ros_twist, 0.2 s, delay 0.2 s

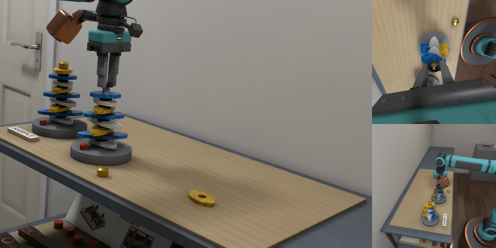R 608 80 198, 0 0 -100, -88 -48 0, 29. Base. Camera 61 -1079 417, 55 80 -23, 84 -54 11

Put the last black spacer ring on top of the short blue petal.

twist: {linear: {x: 0.001, y: -0.002, z: -0.013}, angular: {x: 0.00, y: 0.00, z: 0.00}}
gripper: {position: 0.018}
cmd_vel: {linear: {x: 0.000, y: 0.000}, angular: {z: 0.00}}
